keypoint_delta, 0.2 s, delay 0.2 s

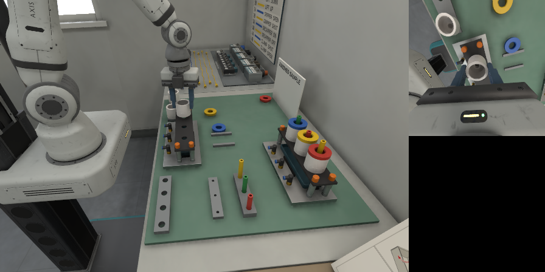R -84 353 661, -1 100 0, 99 1 -12, 47. Base. Camera 1302, -2 59 80, 100 3 0

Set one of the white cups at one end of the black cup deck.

R498510500508502499498500500 B500500500
